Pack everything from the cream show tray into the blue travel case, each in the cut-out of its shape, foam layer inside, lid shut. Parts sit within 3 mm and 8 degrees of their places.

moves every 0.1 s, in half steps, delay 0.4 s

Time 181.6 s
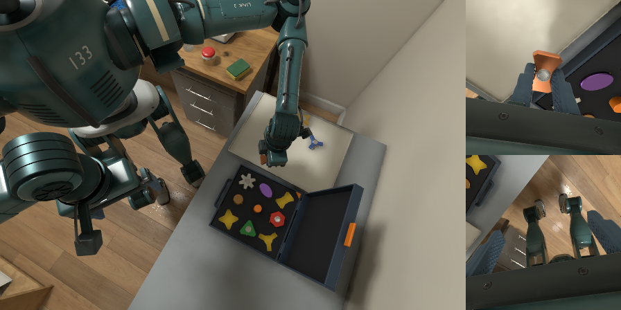C569 R448611268500600500412500453110e382570233 L533664306501600499510499400024e536589380

L528502430498466498500
L523506442500472500500
L518512457500482500500
L509510477
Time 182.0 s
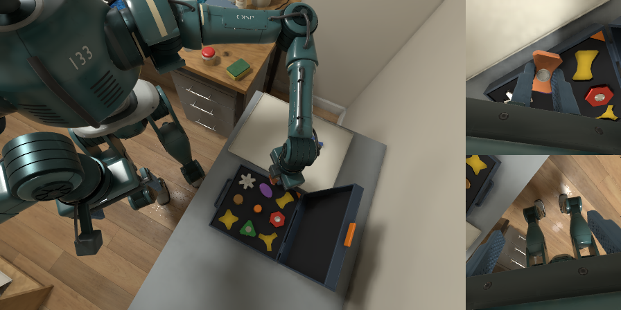C569 R448611268500600500412500453110e383570233 L539664290500600498535498406024e538591365

L501502494498498500500
L500498500
hold
L500502500
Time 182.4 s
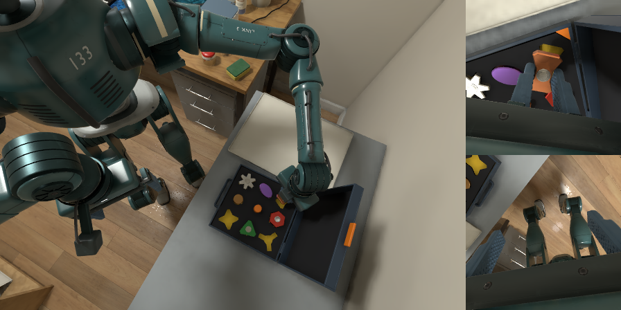C569 R448611268500600500412500453110e383570233 L545665277500600499554499416024e538594352

L500516500
L502528500
L502528500
L500522500
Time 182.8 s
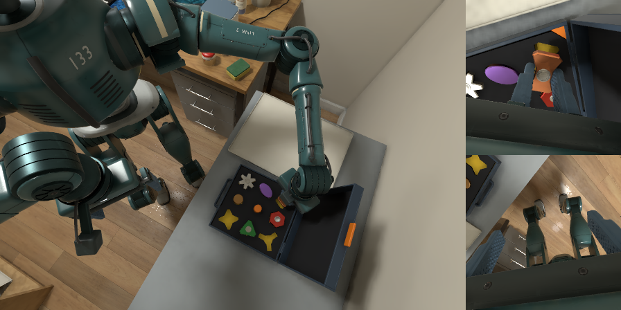C569 R448611268500600500412500453110e383570233 L545666277501600498555498416024e538594351

L498514500
L500510500
L500506500
hold
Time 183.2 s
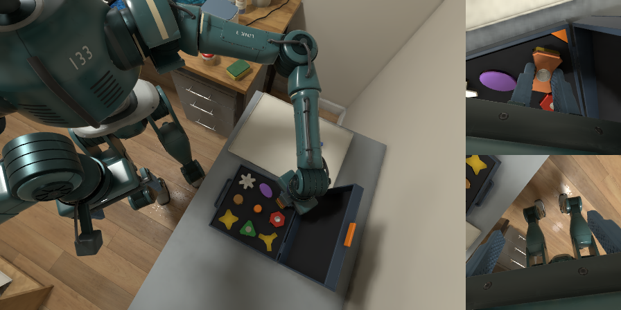C569 R448611268500600500412500453110e382570233 L545671277501600498554498416024e538596350

hold
L500500500500500500528
hold
hold
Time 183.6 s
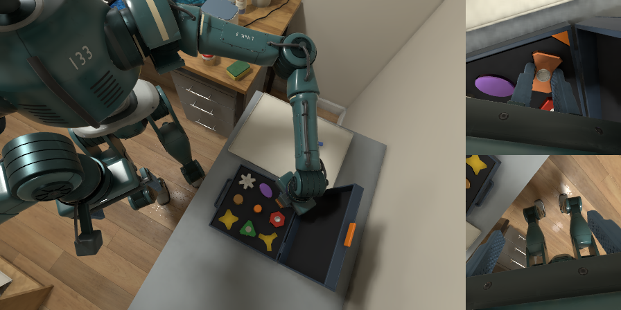C569 R448611268500600500412500453110e382570233 L545673277501600498554498416024e537597350

hold
hold
hold
L500496502
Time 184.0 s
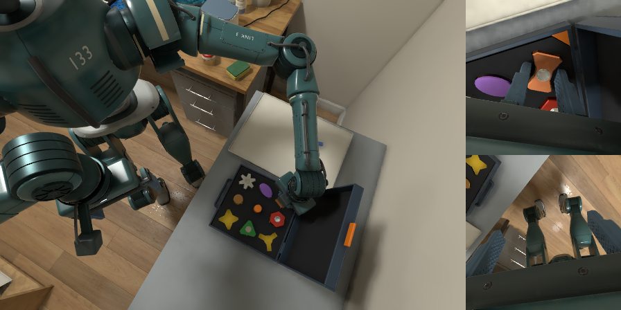C569 R448611268500600500412500453110e382570233 L545673276501600498554498416037e537597350

L504472511500502500500e504484511
L508450526500504500500e507472532
L518458557500508500500
L529480589500512500500
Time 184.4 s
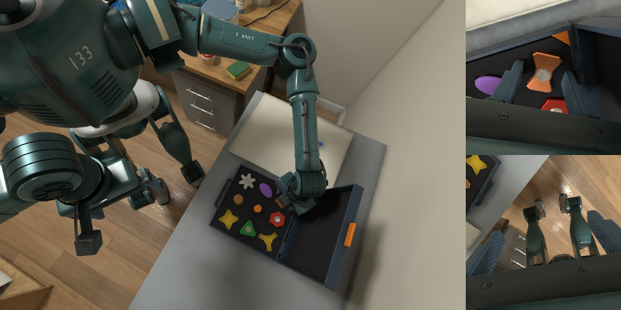C569 R448611268500600500412500453110e382570233 L545673277501600498554498416052e537597350

L544494598500514500500
L550500597502512500500
L555500592502512500500
L559500591500514500500
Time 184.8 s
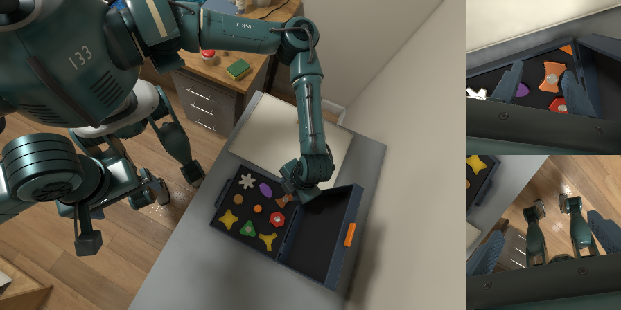C569 R448611268500600500412500453110e382570233 L548665286501600498550498414052e538593357

L564500590500514500500
L565502586500512500500
L565506584500512500500
L562510581502512500500
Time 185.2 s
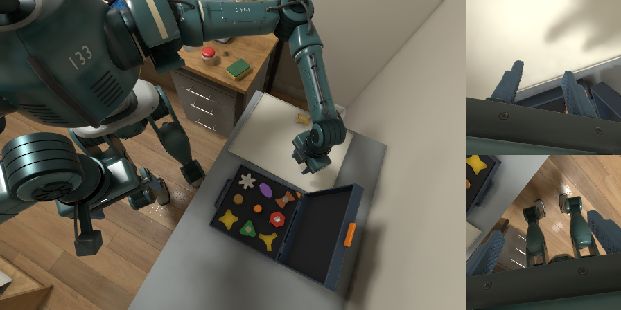C569 R448611268500600500412500453110e382570233 L560665307502600498541498409052e537590376

L544524559502510500500
L526538532500506500500
L511528513
L503508503500502498500
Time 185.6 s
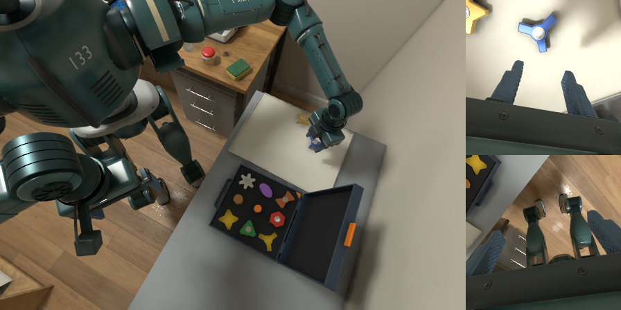C569 R448611268500600500412500453110e382570233 L574666327502600498532498405052e534588387

hold
hold
L500520500500498500500
L500538500
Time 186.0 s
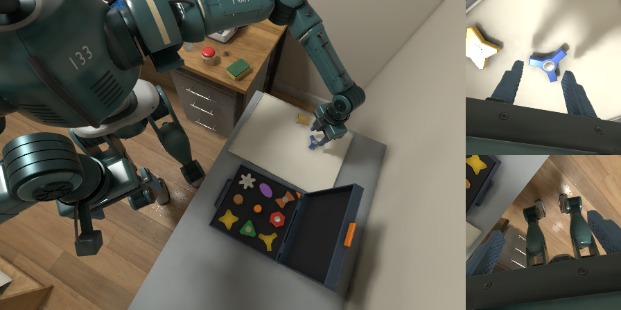C569 R448611268500600500412500453110e382570233 L579671333501600499529498404052e533588388

L498538500
L500526500
L500514500
hold
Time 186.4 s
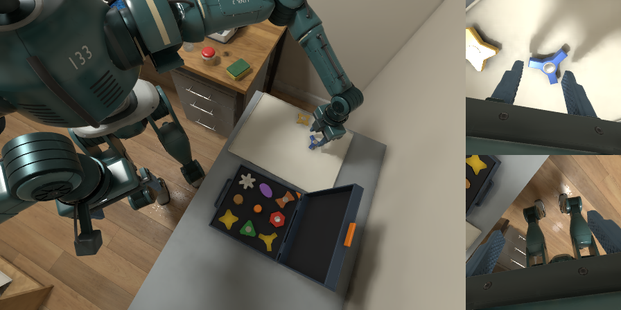C569 R448611268500600500412500453110e382570233 L579674333502600499529498404052e534589388

hold
hold
L500500500500500500460
L500500500500500500460
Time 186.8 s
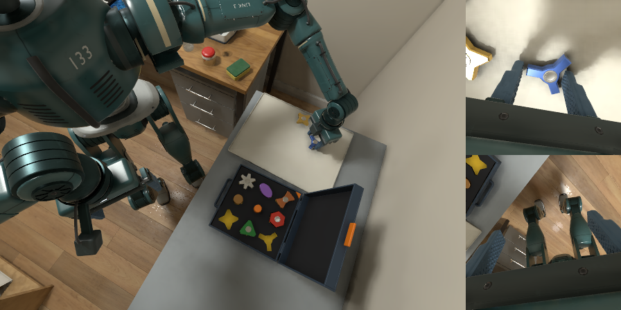C569 R448611268500600500412500453110e383570233 L579679333502600499529498404052e534590385

L500500500500500500460
L500500500500500500460
L500500500500500500490
L500500500500500500490
L500500500500500500490
hold
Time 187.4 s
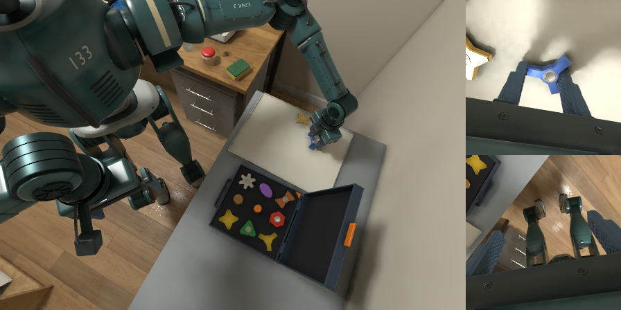C569 R448611268500600500412500453110e383570233 L579679333502600499529498404042e534590385

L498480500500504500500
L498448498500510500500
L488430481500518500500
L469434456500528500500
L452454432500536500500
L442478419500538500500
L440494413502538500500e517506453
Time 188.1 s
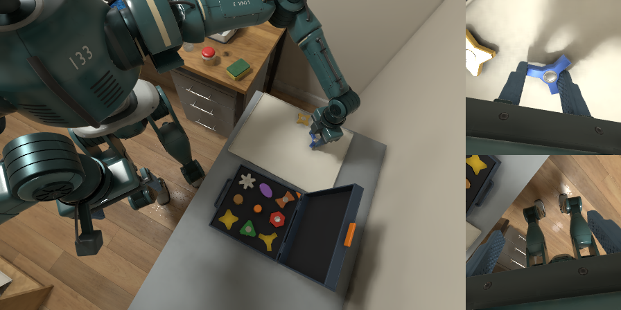C569 R448611268500600500412500453110e383570233 L579674333502600499525498403042e534589387

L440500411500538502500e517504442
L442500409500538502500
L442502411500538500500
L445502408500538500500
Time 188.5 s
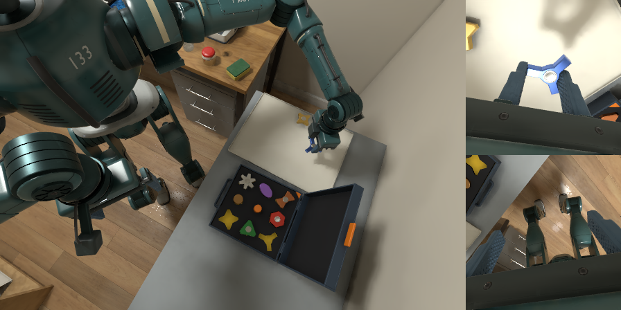C569 R448611268500600500412500453110e383570233 L569664320502600498501498400042e534589385

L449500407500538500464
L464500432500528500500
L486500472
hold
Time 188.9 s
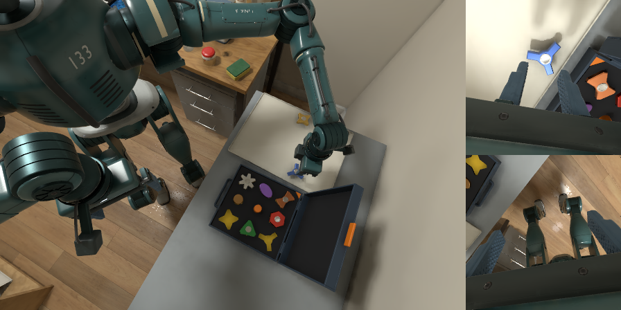C569 R448611268500600500412500453110e383570233 L556664299501600499472499404036e538590371

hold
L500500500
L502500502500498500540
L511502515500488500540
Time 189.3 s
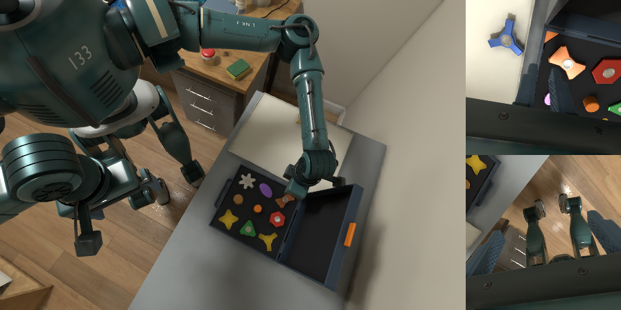C569 R448611268500600500412500453110e382570233 L548664285501600499453500411013e538593359

L522504531498476500540
L528504539498470500540
L528506541500468500532
L528512541500466500500
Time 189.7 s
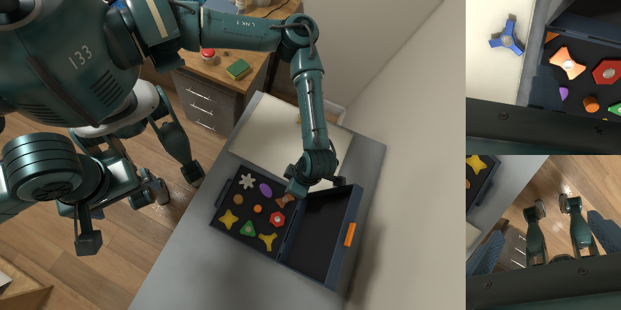C569 R448611268500600500412500453110e382570233 L549664286501600499454499411001e538592360

L526516539500468500500
L521526527500474500500
L511534515500480500500
L505524507500488500500
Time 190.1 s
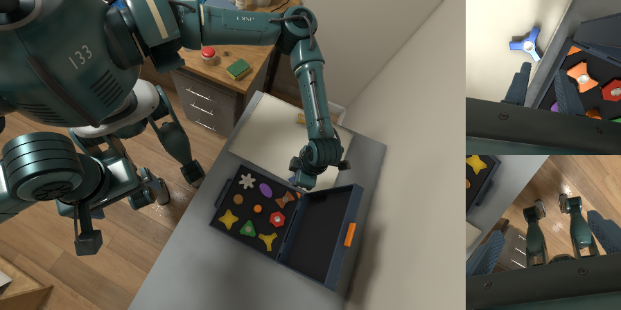C569 R448611268500600500412500453110e382570233 L554665293501600498474498404037e538592366

hold
hold
L500500500
L500502498
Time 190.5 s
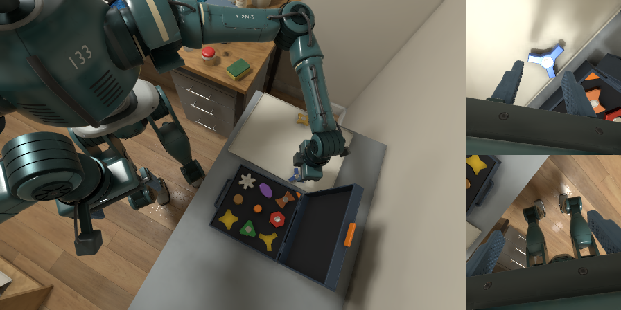C569 R448611268500600500412500453110e382570233 L558670300501600498494498400051e538593370

L500518500
L500534500
L500536500
L500528498
L500516500
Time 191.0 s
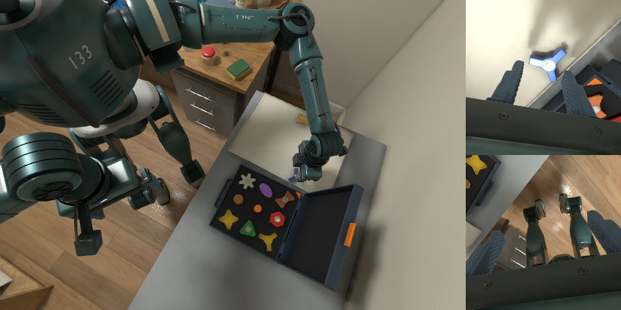C569 R448611268500600500412500453110e382570233 L559671300501600498496498400051e538593370

hold
L500500500
hold
L500500500500500500460
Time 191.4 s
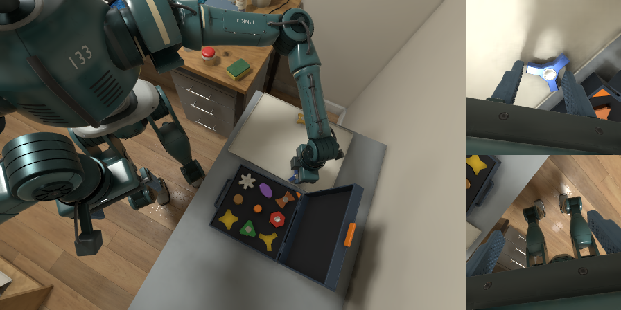C569 R448611268500600500412500453110e382570233 L559678300501600498496498400051e538595368

L500500500500500500460
L500500500500500500460
L500500500500500500490
L500500500500500500490
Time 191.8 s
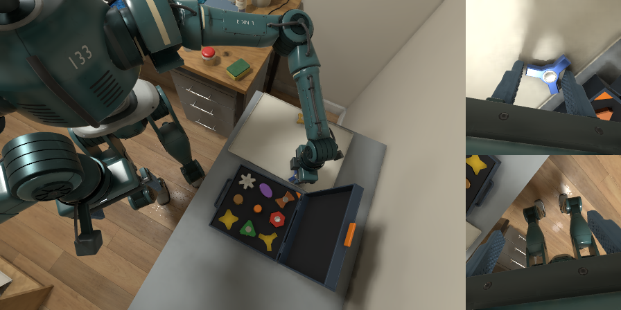C569 R448611268500600500412500453110e382570233 L559679300501600498495498400050e538596368

L500500500500500500490
L500496500500502500500
L500472500500506500500
L497444495500510500500
L485432484502520500500
L470436469502532500500
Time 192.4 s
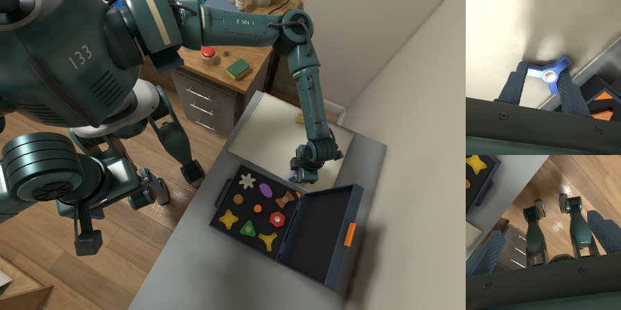C569 R448611268500600500412500453110e382570233 L559679300501600498495498400042e538596368

L458460452500536500500e505486470
L450484438500536500500e504494454
L450496429500536500500
L455500424500536500500
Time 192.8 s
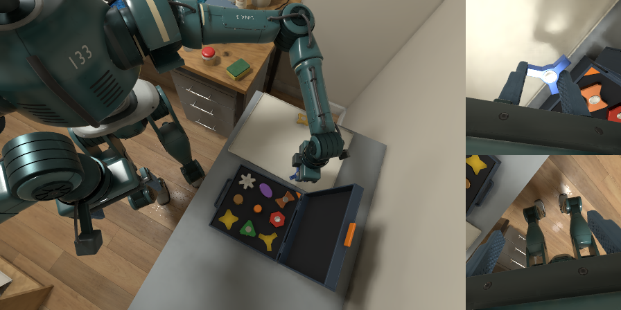C569 R448611268500600500412500453110e382570233 L556667298501600499483499401042e538593369

L460500421500536500500
L463500420500536500500
L467500419500536500500
L469500417500536500500
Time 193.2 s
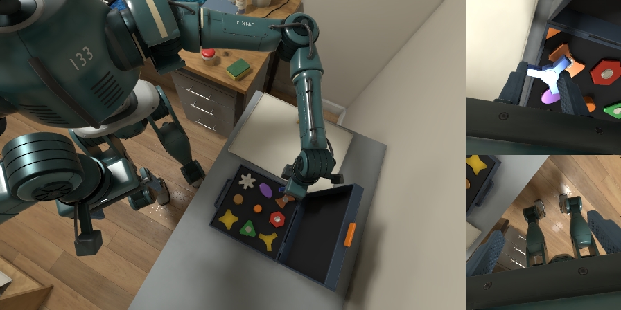C569 R448611268500600500412500453110e383570233 L546664283501600498457499410042e539592360

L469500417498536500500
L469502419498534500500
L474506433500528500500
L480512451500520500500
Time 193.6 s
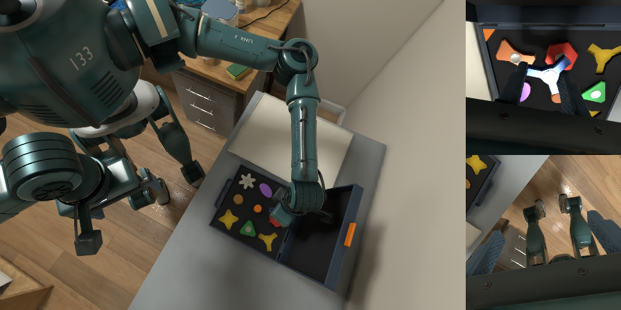C569 R448611268500600500412500453110e383570233 L538664266501600499434500425042e536595343

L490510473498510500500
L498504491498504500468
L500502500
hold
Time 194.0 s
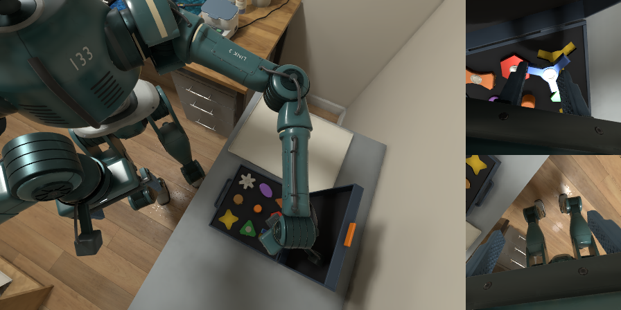C569 R448611268500600500412500453110e383570233 L532665250501600499418500443042e530597326

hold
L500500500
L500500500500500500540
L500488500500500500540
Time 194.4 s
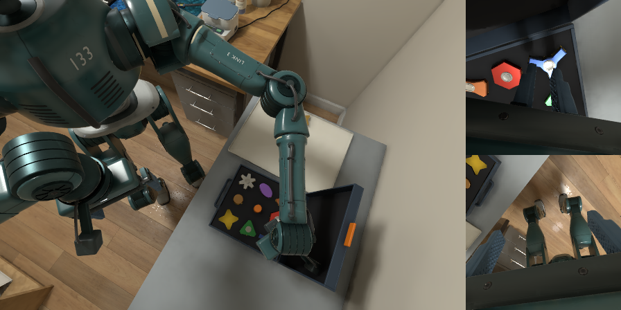C569 R448611268500600500412500453110e383570233 L531666247501600498416500446016e528598323

L500474500500500500540
L500464500500500500540
L500464500500500500540
L500464500500500500540
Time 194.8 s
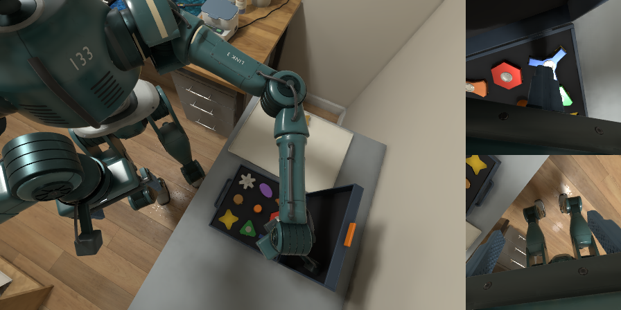C569 R448611268500600500412500453110e383570233 L531666248501600498416500446003e529598323

L500464500500500500540
L500474500500500500540
L500490500500500500532
hold
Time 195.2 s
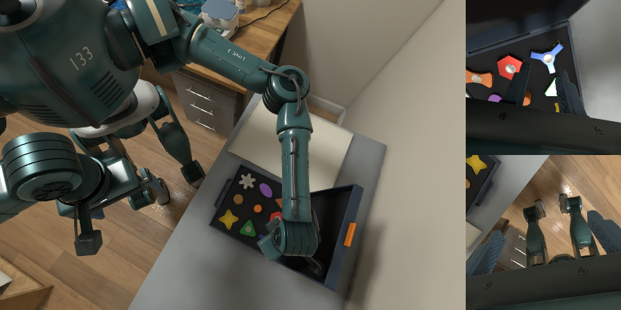C569 R448611268500600500412500453110e383570233 L531658248501600498416500445039e529595324

L500500500
hold
L500500500500500500464
L508502520500506500500
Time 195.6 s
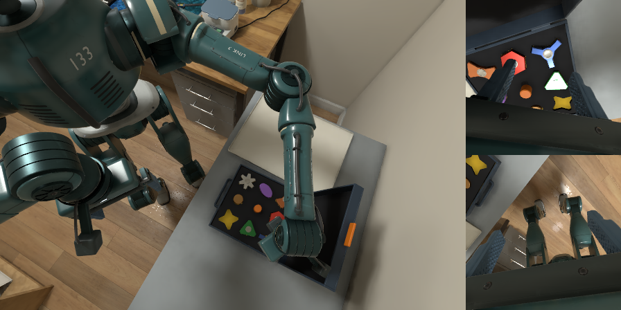C569 R448611268500600500412500453110e383570233 L531654248501600498416500445075e530593324

L519506551500512500500
L532510579500516500500
L535510592500520502500
L535510598502522502500e526492594
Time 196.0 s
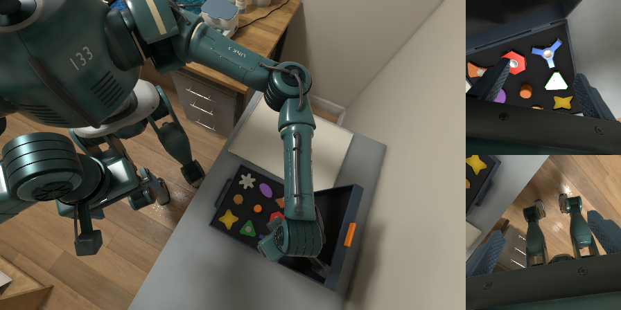C569 R448611268500600500412500453110e383570233 L531654248501600498416500446085e530593324

L537510599502522500500e519486597
L537510599500522500500
L537510599500522500500
L537510599502522500500
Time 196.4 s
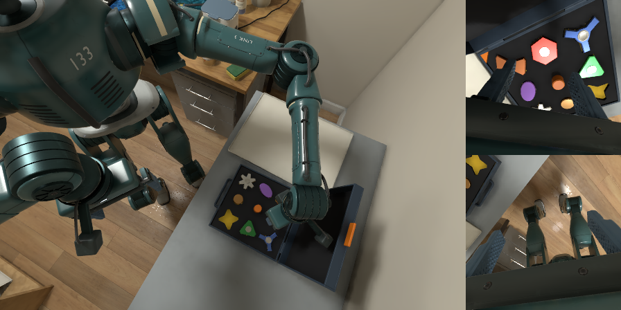C569 R448611268500600500412500453110e383570233 L538656265501600497409499458066e536593339

L537510599502522500500
L537510599500522500500
L537510599500522500500
L537510599502522500500
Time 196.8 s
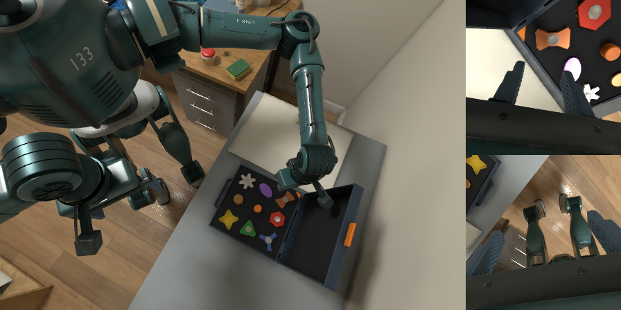C569 R448611268500600500412500453110e382570233 L546658287501600497403500474049e539591361

L537510599502522500500
L537510599500522500500
L537510599500522500500
L537510599500522500500
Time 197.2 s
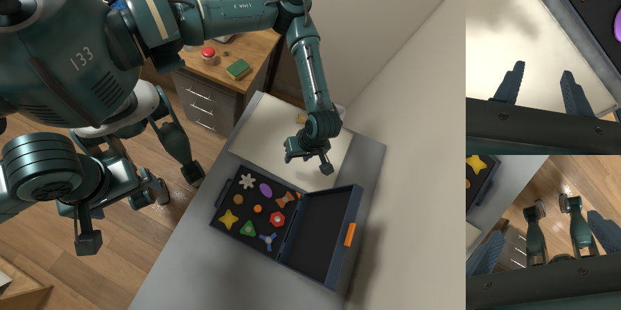C569 R448611268500600500412500453110e382570233 L554660309501600498400501491049e536589380

L538510597500522500500
L536514596502522500500
L536520596502522500500
L528530574500518500500e484498525
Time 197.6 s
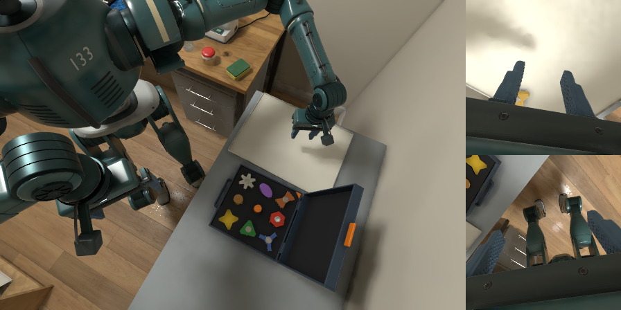C569 R448611268500600500412500453110e382570233 L563663331502600498400502508049e530586395

L515540542500512500500
L509532516500508498500
L503514505
hold
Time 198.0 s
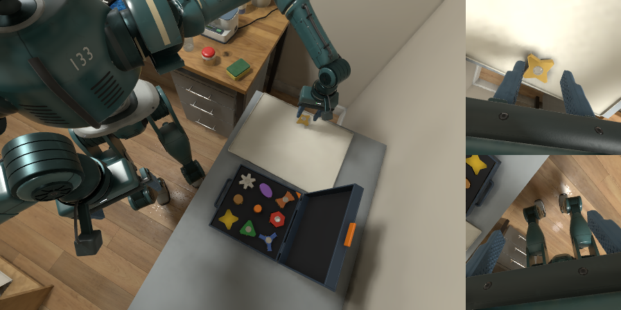C569 R448611268500600500412500453110e382570233 L571666353502600499403502524049e524583405

hold
L500518500
L500536502
L500536502
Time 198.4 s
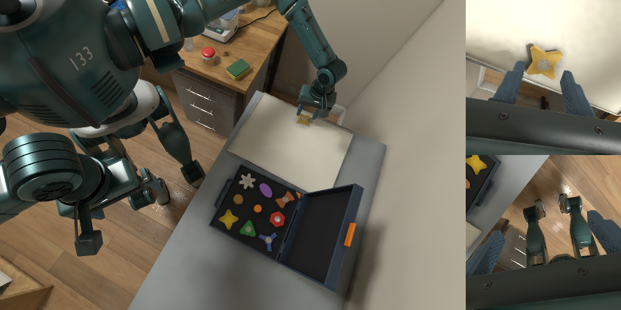C569 R448611268500600500412500453110e383570233 L572672356502600499404502529049e524583405

L498526500
L500514500
hold
hold
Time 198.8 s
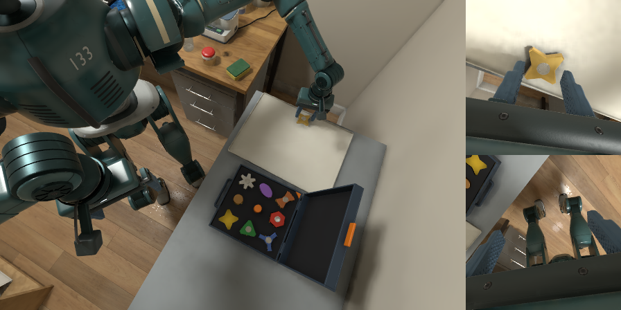C569 R448611268500600500412500453110e383570233 L572676356502600499404502529049e525584404

hold
L500500498500500500460
L500500498500500500460
L500500500500500500460
L500500500500500500460
hold
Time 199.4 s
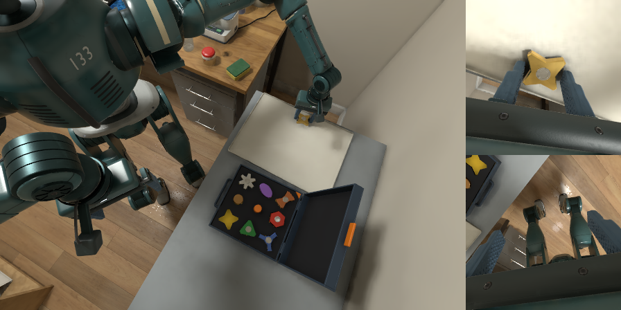C569 R448611268500600500412500453110e383570233 L572679356502600499404502529049e526584403

hold
hold
hold
L498482500500498500500
L497452497500494500500
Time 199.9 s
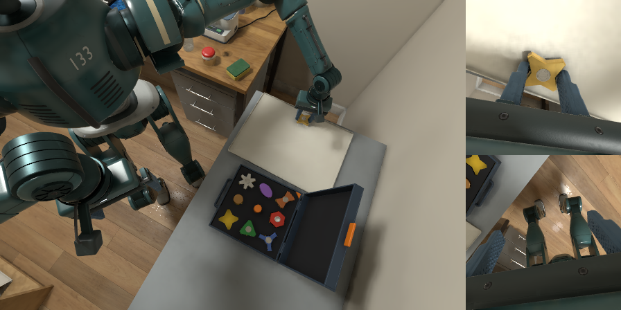C569 R448611268500600500412500453110e383570233 L572679356502600499404502529039e526584402

L487432483500486500500
L470430460500480500500
L452450438500476500500
L441476423500474502500
L436494418500472502500
